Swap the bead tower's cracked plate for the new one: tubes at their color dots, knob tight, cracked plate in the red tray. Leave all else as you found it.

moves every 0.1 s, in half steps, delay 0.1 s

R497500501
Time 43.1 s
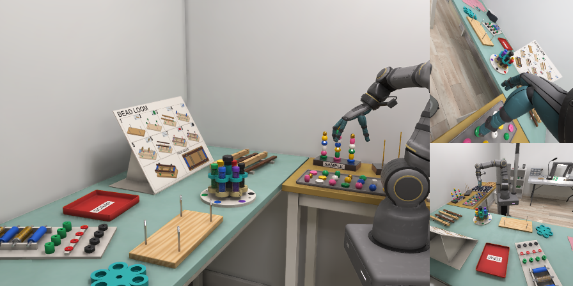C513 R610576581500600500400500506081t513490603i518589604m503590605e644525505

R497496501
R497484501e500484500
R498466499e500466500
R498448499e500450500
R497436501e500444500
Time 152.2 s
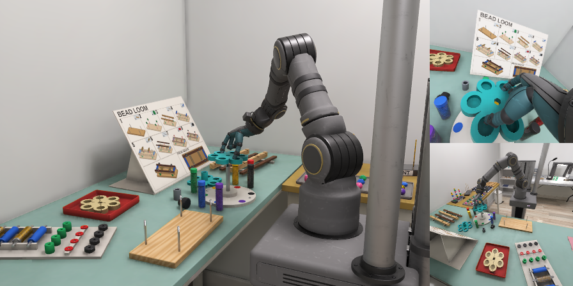C513 R511588580462589475445500583039t513504605i513574606m505538553e548507504

R498510499502500497500
R499520497502502492500
R499530497
R498534499
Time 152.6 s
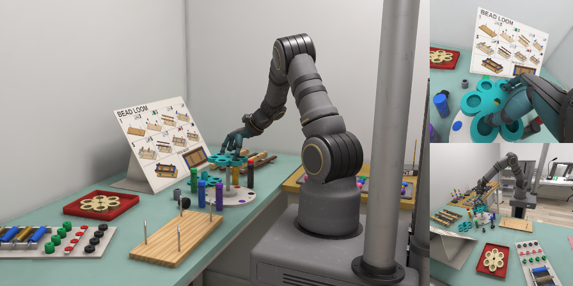C513 R511590579464590476445501584039t513504605i513574606m505538553e548507504

R498538499501500498500
R499544502
R500560500
R500574500
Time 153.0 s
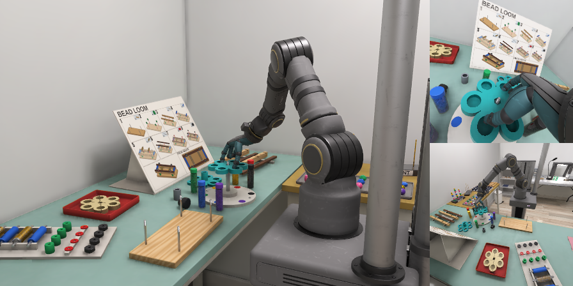C513 R511597579465591476445501584039t513505605i512574605m505538553e547509507

R500584500
R500584500
R500568500
R500546500
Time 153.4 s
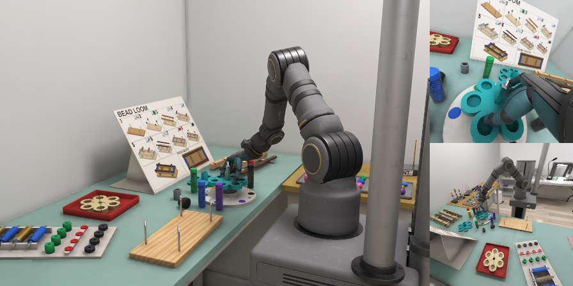C513 R511611579465591476445501584038t513505605i512574605m505538553e546514513

R500524500
hold
hold
Rt500519499
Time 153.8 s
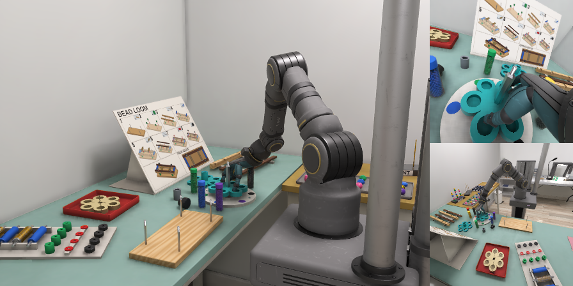C513 R511615579465591476445501584039t514505605i513574605m505538553e546517516

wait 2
Rt500510500i501490500
Rt500501500i500501500
Rt500499500
R498498499t500498500i500502500
R498488499t500498500i500502500
R498472499t500498500i500502500
R500448500t500495500i500506500m500499504
R500426500t499495500m500500505
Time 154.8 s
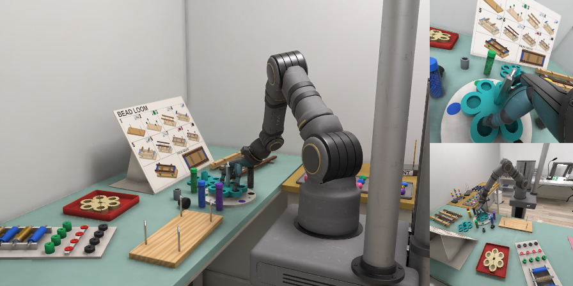C513 R511613579465591476446501584044t514501605i513577605m505538553e546516515

R500406500m500500505
R498394499m500500505
R500394500m500500505
R500406500
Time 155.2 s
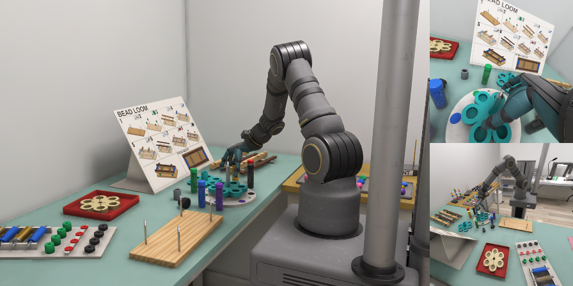C513 R511599579465591476446501584051t513496605i513583605m505537558e547510508

R500436500m500500502
hold
hold
hold
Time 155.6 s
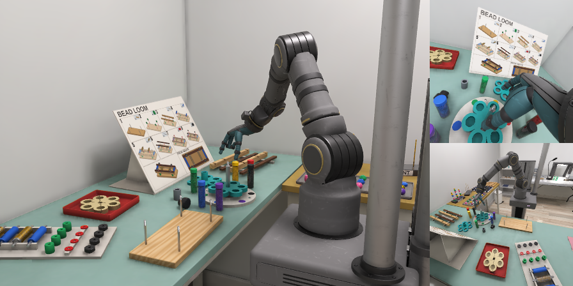C513 R511587579465591477446501584051t513496605i513583605m505537562e548505503

hold
Rt500499500m500500501
Rt500498499i501502500m500500510
Rt500496499i503504499m499509527
Rt500495499i504505499m498533540
Rt500495499i504504499m499550533
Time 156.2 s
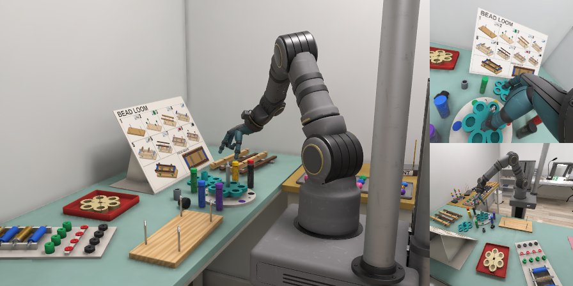C513 R511587579465591476446501584054t513495604i514585605m505537573e548505503

Rm500539517
Rm500524502
Rm500512500
Rm500507500
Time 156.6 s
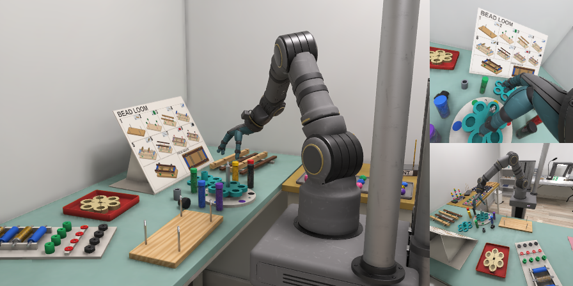C513 R511587579465591476446501584081t513490603i518589604m504582605e548505503

R485502498502502497500t500505501i500494501m500491500
R462508495506508490500t500511501i500489501m500489500
R431516492510512483500t500513501i500488501m500489500
R407522490513516480500t500513500i500488500m500490500
